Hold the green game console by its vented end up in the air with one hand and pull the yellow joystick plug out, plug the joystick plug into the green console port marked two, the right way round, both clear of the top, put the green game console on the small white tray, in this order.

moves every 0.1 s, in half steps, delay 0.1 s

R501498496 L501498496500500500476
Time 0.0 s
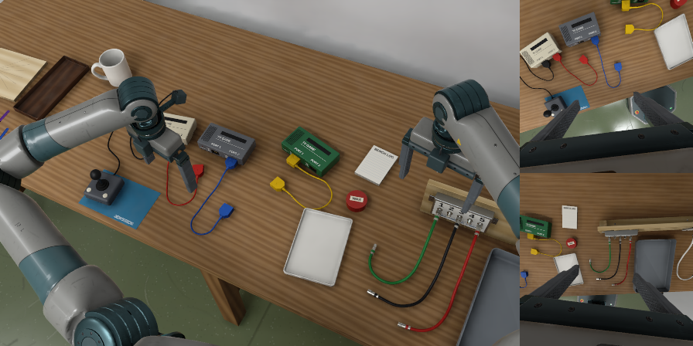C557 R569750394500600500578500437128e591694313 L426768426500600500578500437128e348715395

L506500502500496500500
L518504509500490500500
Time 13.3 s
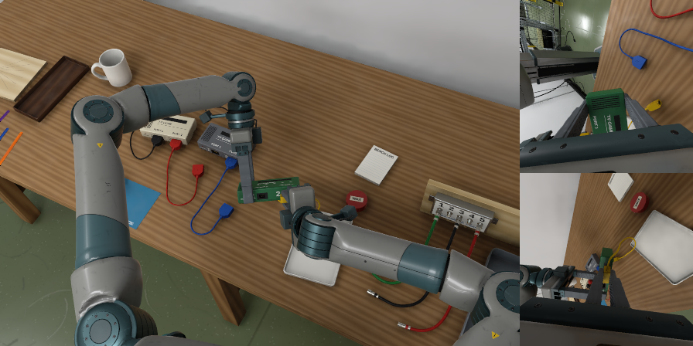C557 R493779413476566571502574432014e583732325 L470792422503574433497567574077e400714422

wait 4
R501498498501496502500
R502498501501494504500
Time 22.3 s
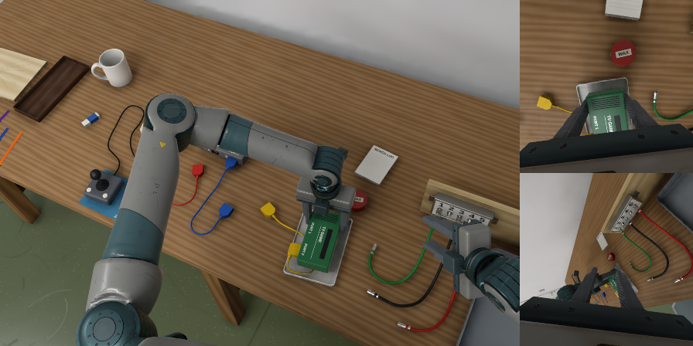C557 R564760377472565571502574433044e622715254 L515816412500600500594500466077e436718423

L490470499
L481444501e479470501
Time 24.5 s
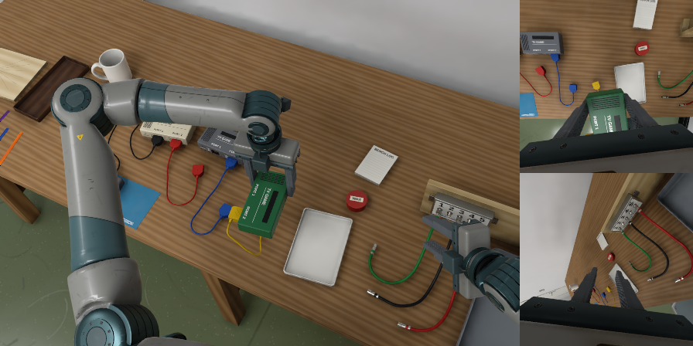C557 R564760377472565571503574433044e622715254 L485772415500600500594500466077e400697419

L502506501
L505516503
L514536510
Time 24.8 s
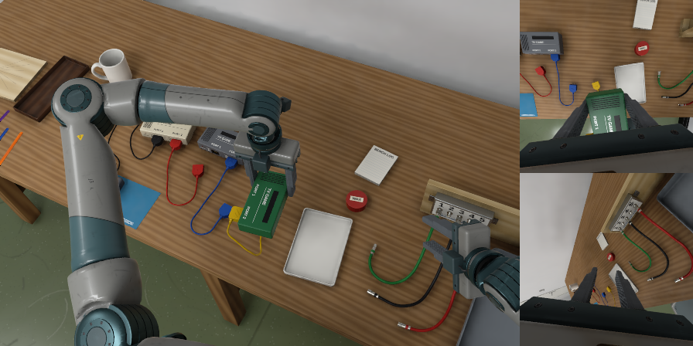C557 R564760377473565571503574433044e622715254 L486772416500600500594500466077e400697419

L521554516
L530570518e542526513
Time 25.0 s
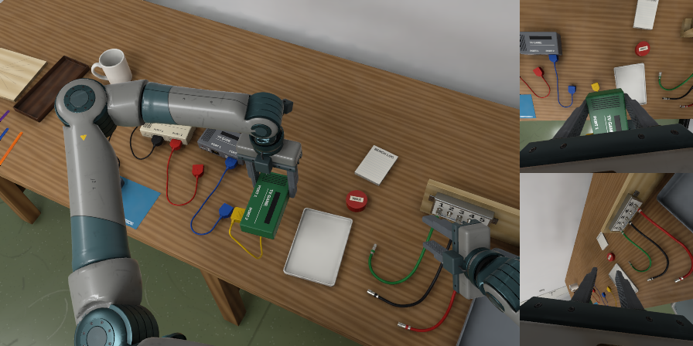C557 R564760377473565571503574433044e622715254 L487775416500600499594500466077e401699419

L539580517
L550578507
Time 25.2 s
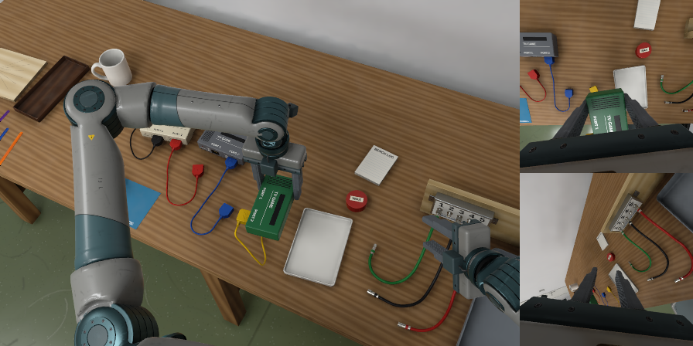C557 R564760377473565571502574433044e622715254 L489782418500600499594500466077e404701420

L561572496
L573566484
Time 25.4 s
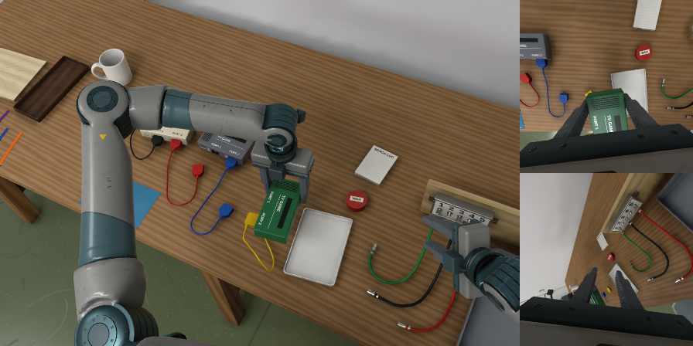C557 R564760378473565571502574433044e622715254 L494789419500600499594500466077e409703422

L580560474
L581558470e594526505
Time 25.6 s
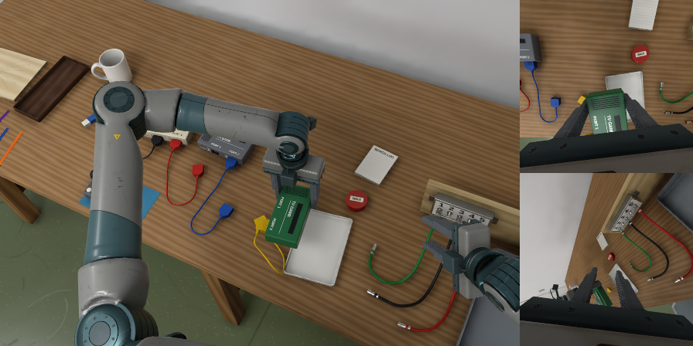C557 R564760377473565571503574433044e622715254 L500794418500600499594500466077e415706423

L574558470
L561562475
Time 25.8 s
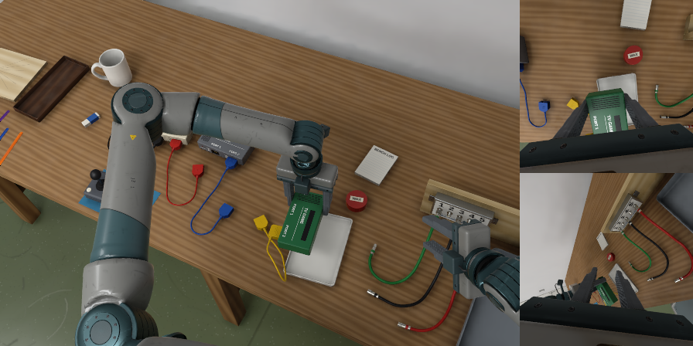C557 R564760377473565571502574433044e622715254 L507800416500600499594500466077e423708423

L544564481
L528562487
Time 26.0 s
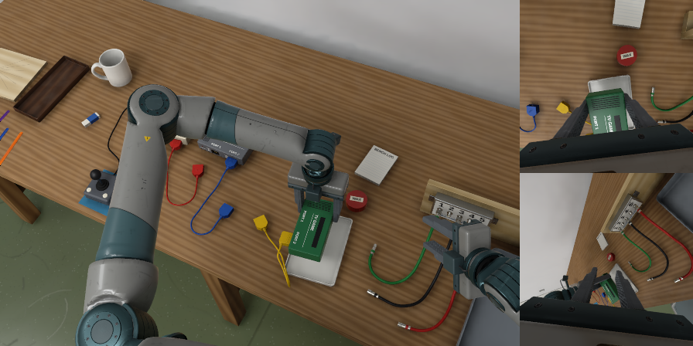C557 R564760377473565571502574433044e622715254 L512805414499600500594500466077e430711423

L515556492
L505542495
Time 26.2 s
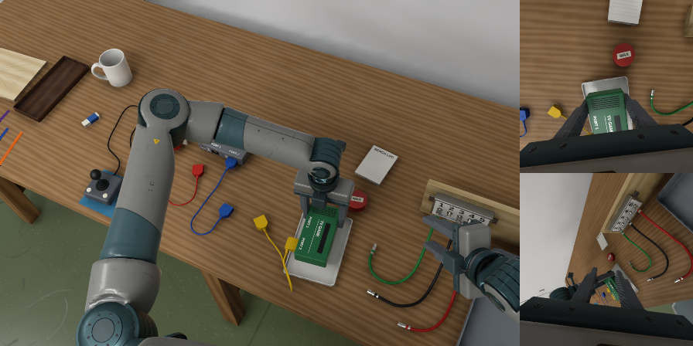C557 R564760377473565571502574433044e622715254 L514810413500600500594500466077e434714423

L503528497
L501514498
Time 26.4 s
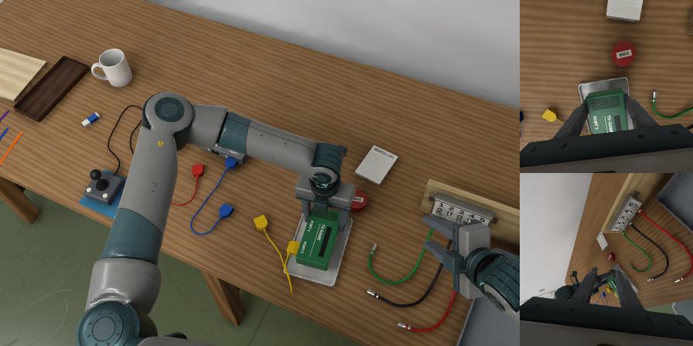C557 R564760377472565571502574433044e622715254 L515814413500600500594500466077e435717423

hold
hold
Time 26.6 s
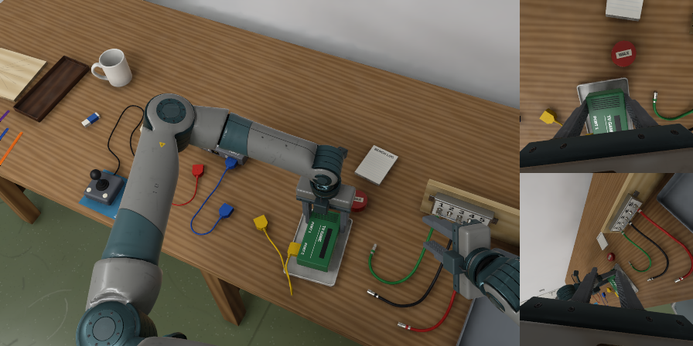C557 R564760377472565571502574433044e622715254 L515816413500600500594500466077e436718423

hold
L499498498
L499502498
L498510499
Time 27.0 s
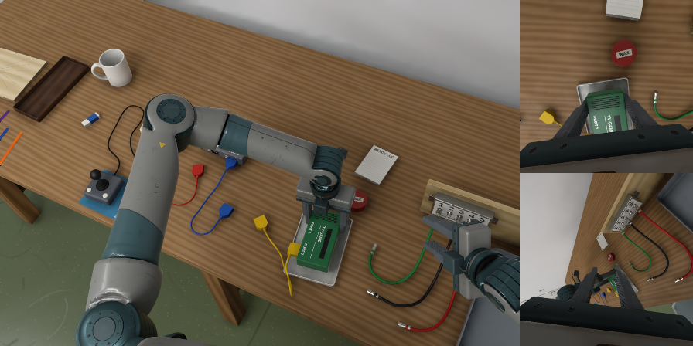C557 R564760377472565571502574433044e622715254 L515816413500600500594500466077e436718423

L498518499e511508499
L498522499
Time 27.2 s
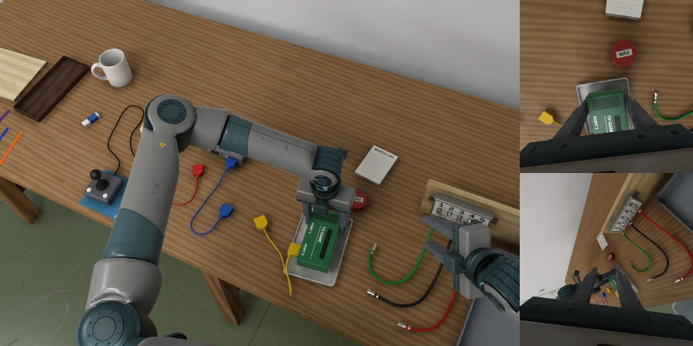C557 R564760377472565571502574433044e622715254 L515817413500600500594500466077e436719423

L500522500
L500516500
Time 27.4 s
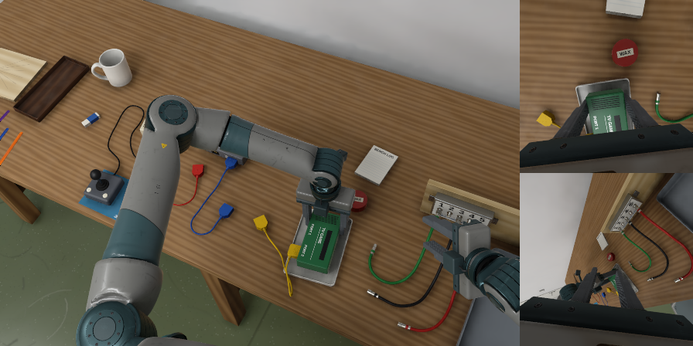C557 R564760377472565571502574433044e622715254 L515819413500600500594500466077e437719423

L498512499
L499506498
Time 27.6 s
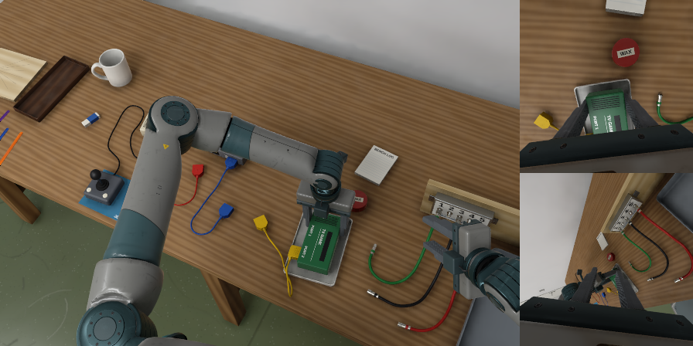C557 R564760377472565571502574433044e622715254 L515821413500600499594500466077e437720423

hold
hold
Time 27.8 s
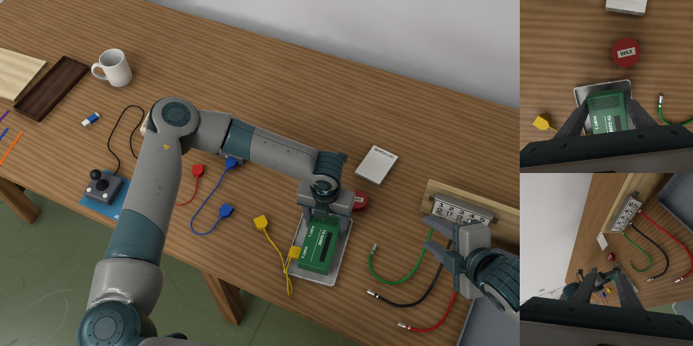C557 R564760377472565571502574433044e622715254 L515821413500600500594500466077e437721423

hold
L499502498500500500510
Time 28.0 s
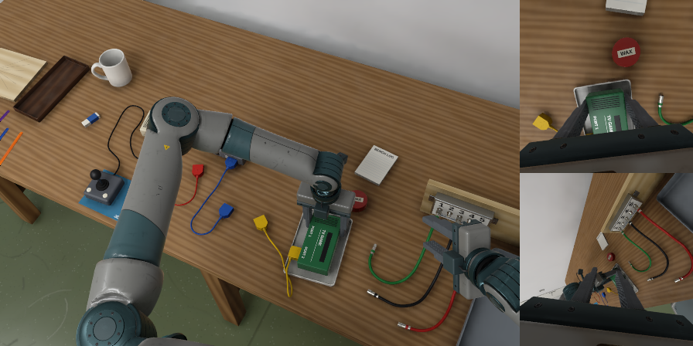C557 R564760377472565571502574433044e622715254 L515821413500600500594500466077e437721423

L499502498500500500509
hold
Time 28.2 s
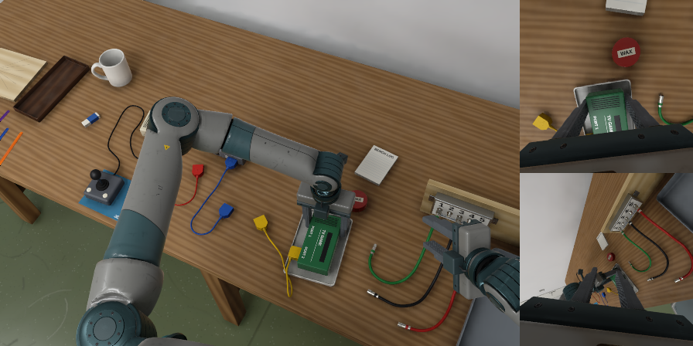C557 R564760377472565571502574433044e622716254 L515822413500600500594500466086e437721423

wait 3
L498492499
L498482499
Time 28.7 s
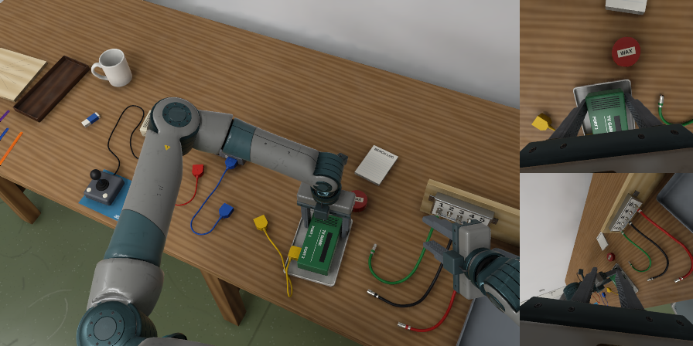C557 R564760377472565571502574433044e622715254 L515822413500600500594500466086e437721423

L498464499
L499444498
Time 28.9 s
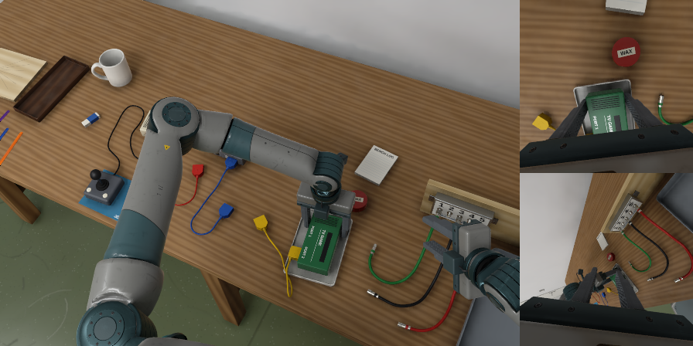C557 R564760377472565571502574433044e622715254 L515821413500600500594500466086e437721423

L499422498
L499402498e490448497
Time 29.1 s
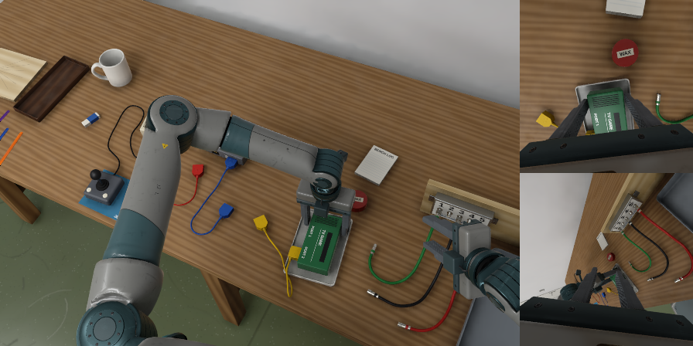C557 R564760377472565571502574433044e622715254 L515817413500600500594500466086e436719423

L498388499e491440495
L500378500e489432493
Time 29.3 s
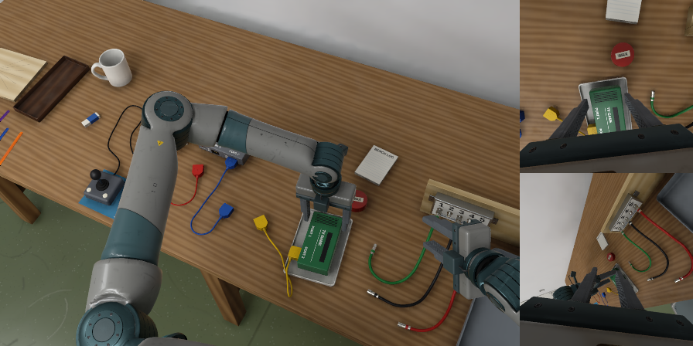C557 R564760377472565571502574433044e622715254 L515810413500600500594500466086e435715423

L498386499
L498410499
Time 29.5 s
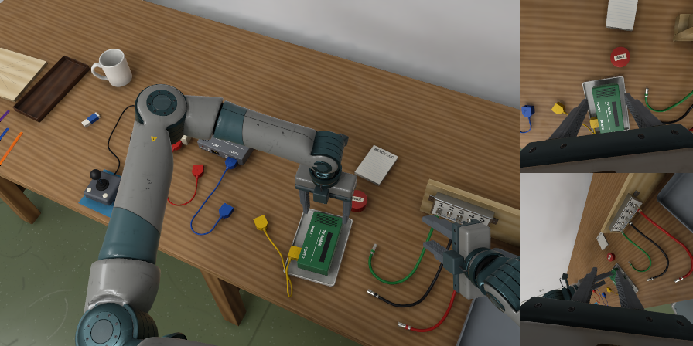C557 R564760377472565571502574433044e622715254 L515800413500600500594500466086e434709423

L499440498
hold
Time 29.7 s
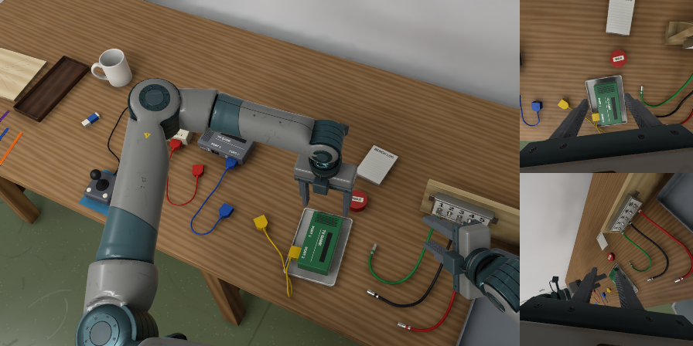C557 R564760377472565571502574433044e622715254 L515792413500600500594500466086e433704422

L498488499
hold
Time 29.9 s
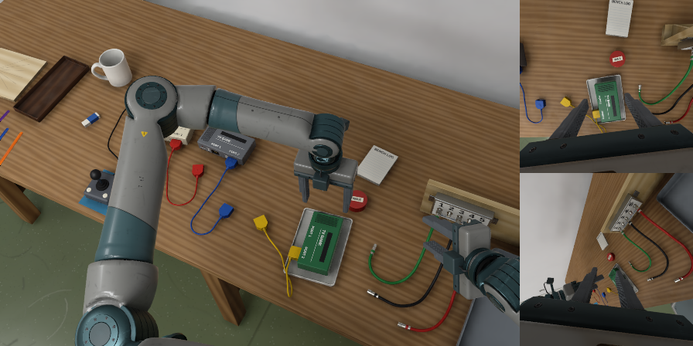C557 R564760377472565571502574433044e622715254 L515788413500600500594500466086e432703422

hold
hold
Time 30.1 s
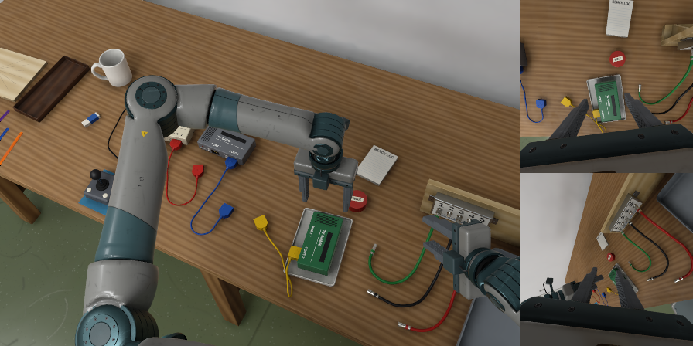C557 R564760377472565571502574433044e622715254 L515788413500600500594500466086e432703422

hold
hold
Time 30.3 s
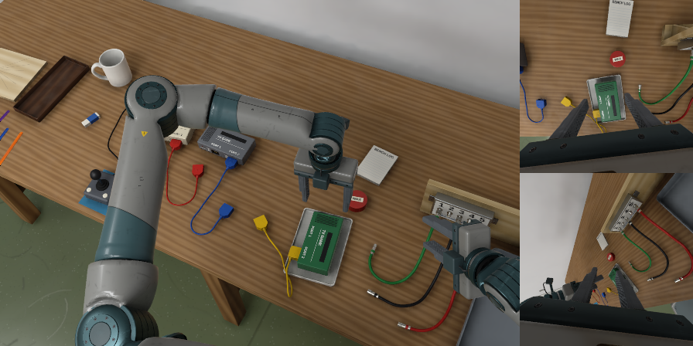C557 R564760377472565571502574433044e622715254 L515788413500600500594500466086e432703422

hold
hold
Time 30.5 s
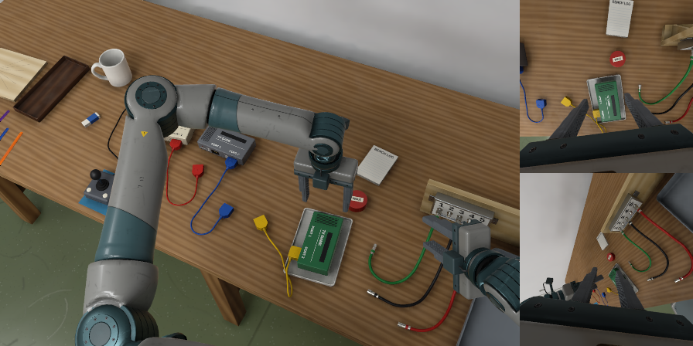C557 R564760377472565571502574433044e622715254 L515788413500600500594500466086e432703422

hold
hold
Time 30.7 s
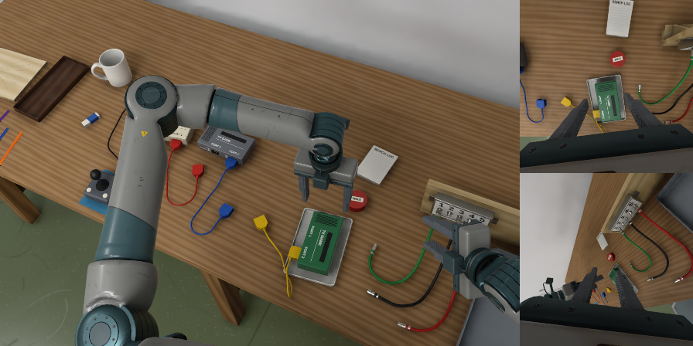C557 R564760377472565571502574433044e622715254 L515788413500600500594500466086e432703422

done
